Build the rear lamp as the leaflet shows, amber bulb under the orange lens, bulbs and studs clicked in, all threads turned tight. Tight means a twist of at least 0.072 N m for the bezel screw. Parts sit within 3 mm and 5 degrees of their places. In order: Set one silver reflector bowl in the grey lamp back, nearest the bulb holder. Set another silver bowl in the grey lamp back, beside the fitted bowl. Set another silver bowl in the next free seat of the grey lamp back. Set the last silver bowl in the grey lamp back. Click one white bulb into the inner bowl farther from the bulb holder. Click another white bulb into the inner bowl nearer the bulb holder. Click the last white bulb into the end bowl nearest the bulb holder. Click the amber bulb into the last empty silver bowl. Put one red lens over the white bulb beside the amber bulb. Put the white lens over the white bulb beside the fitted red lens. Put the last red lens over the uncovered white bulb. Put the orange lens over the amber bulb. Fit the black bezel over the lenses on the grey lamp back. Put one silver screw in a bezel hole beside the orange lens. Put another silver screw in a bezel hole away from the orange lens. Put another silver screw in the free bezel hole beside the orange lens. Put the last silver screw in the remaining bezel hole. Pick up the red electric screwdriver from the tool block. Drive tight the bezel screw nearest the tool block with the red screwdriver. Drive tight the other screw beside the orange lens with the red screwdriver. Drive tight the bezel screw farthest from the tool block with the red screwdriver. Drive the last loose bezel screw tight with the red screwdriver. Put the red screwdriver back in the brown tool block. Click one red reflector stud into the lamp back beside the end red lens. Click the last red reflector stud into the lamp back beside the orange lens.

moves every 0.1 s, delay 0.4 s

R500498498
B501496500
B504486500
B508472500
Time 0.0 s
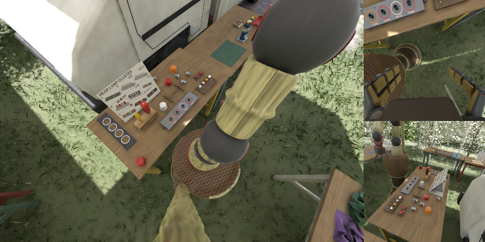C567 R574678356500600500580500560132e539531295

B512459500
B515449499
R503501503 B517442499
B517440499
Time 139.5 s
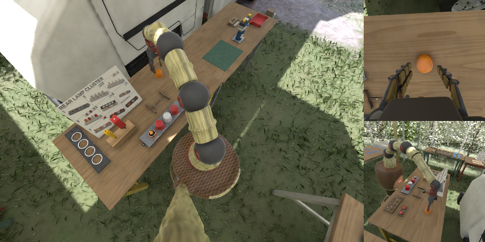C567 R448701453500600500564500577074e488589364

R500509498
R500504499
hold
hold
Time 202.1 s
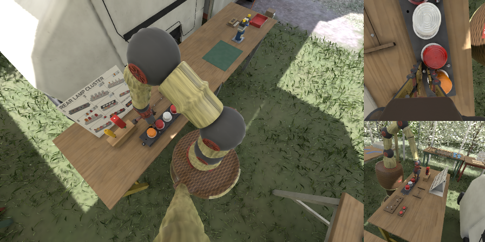C567 R447711332501600500562500421015e486549305

R536488531
R541492535
R543496537
R543498537
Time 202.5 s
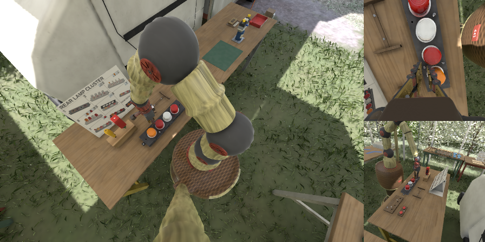C567 R449699335500600500562500421015e495542301

R544499537
R544499537
R544499538
R543499537
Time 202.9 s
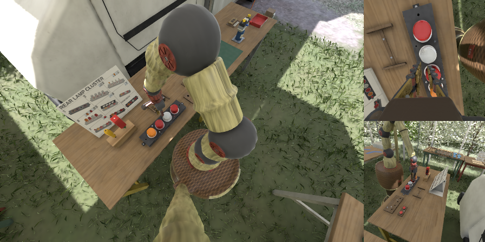C567 R465695349499600500562500421018e504540304

R543499537
R543499538
R544500537
R543499537
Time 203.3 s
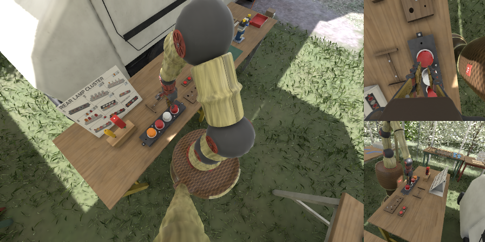C567 R482695364499600500562500421018e510540311

R543499537
R543499538
R543499537
R542499537
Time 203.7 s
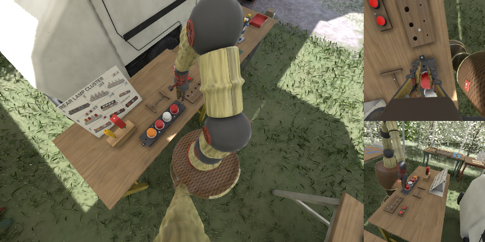C567 R500695380499600500562500421018e517543319

R542500537
R542502537
R542505537
R540510534
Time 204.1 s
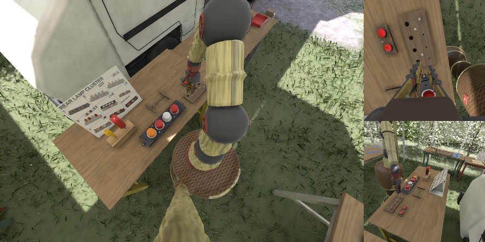C567 R517695395499600500562500421018e524546328

R533518528
R524524521
R513523511
R504518504
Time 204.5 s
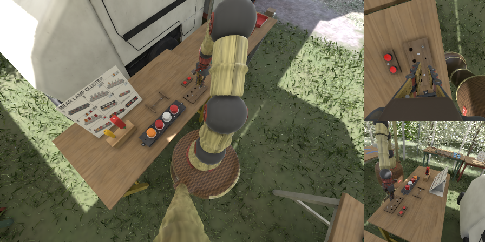C567 R535697411499600500562500421018e531552338

R500511499
R499505498
R500501498500500500500
R500500499
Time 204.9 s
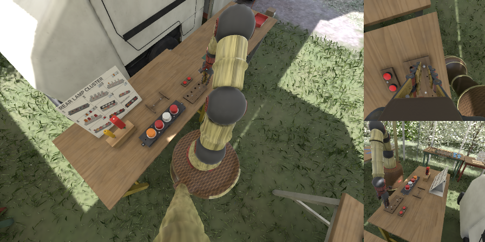C567 R545706420500600499562500421018e536561347

hold
hold
hold
hold
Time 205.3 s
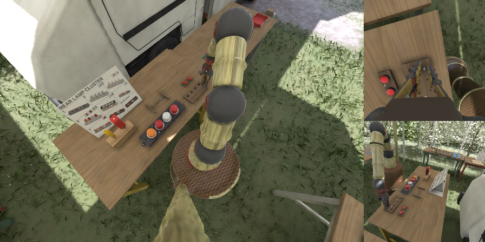C567 R546709420500600500562500422018e537563349

R499498498
R498498497
hold
hold
R500498499
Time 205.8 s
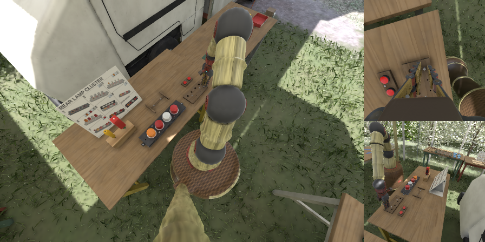C567 R546709420500600500562500422018e537563349

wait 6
R500504499
R500510499
R500512498
R500508499
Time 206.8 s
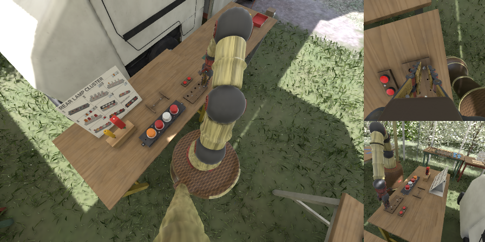C567 R545709420500600500562500422018e537563349

hold
hold
R500498498500500500482
hold
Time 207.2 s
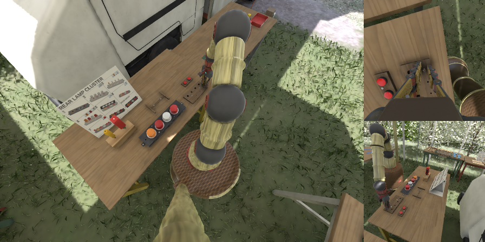C567 R545714420500600500562500421018e537565350

hold
hold
R500498499
hold
hold
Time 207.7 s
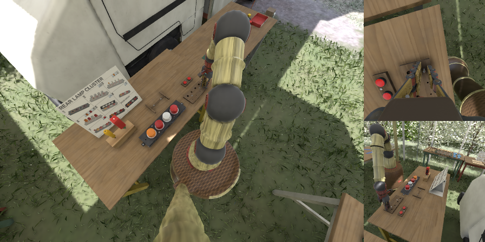C567 R545714420500600500562500422018e537566351

hold
hold
hold
hold
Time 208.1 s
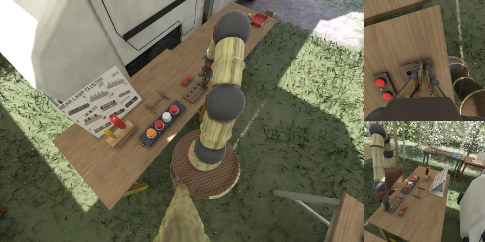C567 R545714420500600500562500421008e537566351

hold
R500489499
R499479498
R497467495
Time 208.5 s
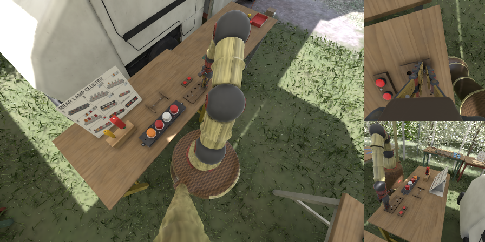C567 R545714420500600500562500422007e537566351

R494461490
R486460481
R478465471
R472476462500500500500
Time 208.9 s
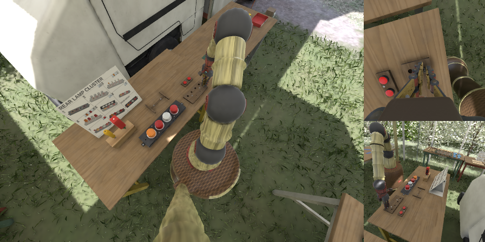C567 R545709419500600500562500422007e537564349

R469486458
R466495457
R464498457
R463499459
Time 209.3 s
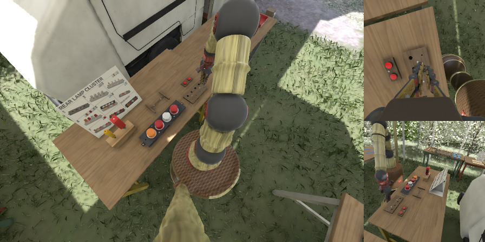C567 R538695411500600501562500421007e533552338

R461499461
R458499464
R456499466
R455499468
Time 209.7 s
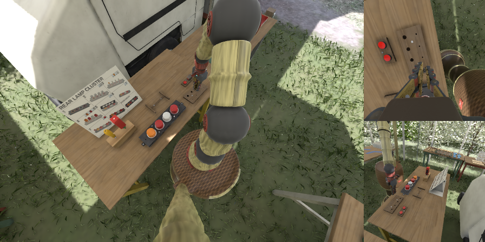C567 R524692394501600501562500421007e527545326

R454499470
R452499474
R450500476
R450503478
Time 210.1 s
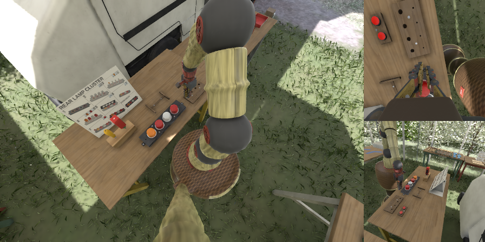C567 R507693380501600501562500421007e520541317

R453508479
R462517484
R473523488
R486522494
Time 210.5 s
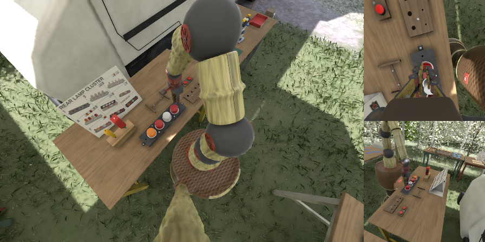C567 R487693369501600500562500421007e513540312

R495517498
R500510500
R502505500
R501502500
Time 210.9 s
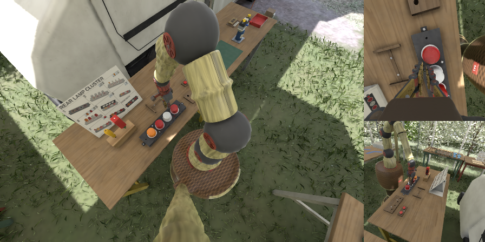C567 R473700363501600500562499421007e504543313

hold
hold
R501498500
hold
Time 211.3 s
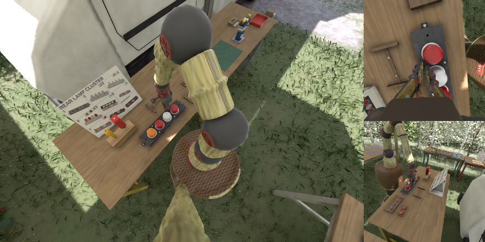C567 R472705363500600500562500421007e502546316

hold
R502499500
R503499501
hold
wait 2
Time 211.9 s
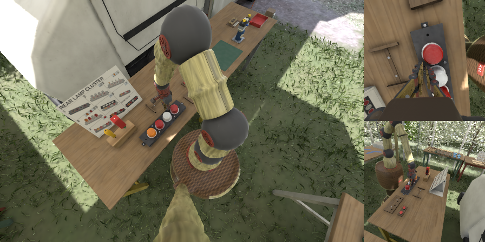C567 R472705363500600500562500421007e502546317

hold
hold
hold
hold
hold
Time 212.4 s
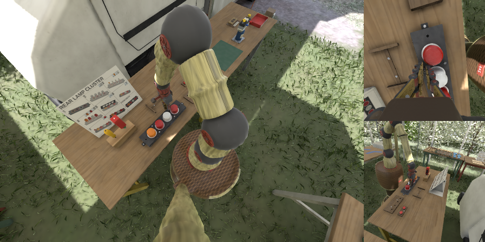C567 R472705363500600500562500421007e502546317

R501504500
R501509500
R501509499
R500505499
R501502499
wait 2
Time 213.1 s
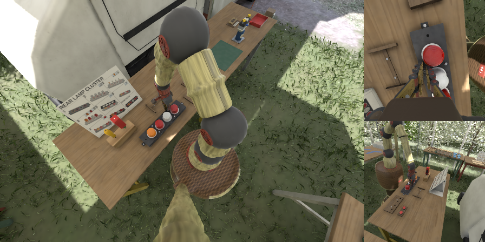C567 R472708363500600500562500421007e501548318

hold
R500502500
R500505500
R501506499
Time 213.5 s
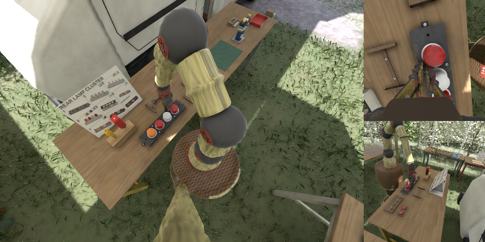C567 R472709363500600500562500421007e500549319

R501503499
hold
R501502499
hold
hold
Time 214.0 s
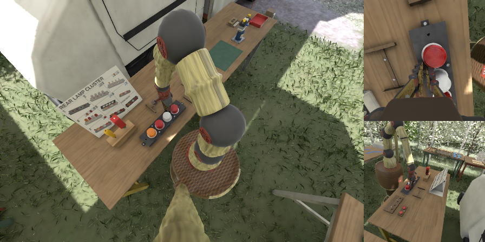C567 R472711363500600500562500421007e499550320

R501499499
R501498499
R502497499
hold
R502498499
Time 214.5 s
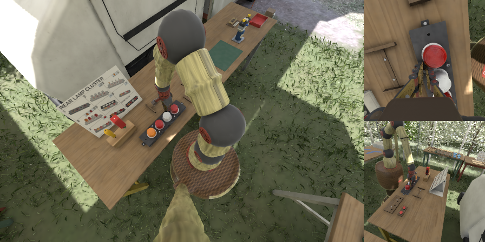C567 R472711364500600500562500421007e499550321

R501501499
R501502499
R501502500
R501500500
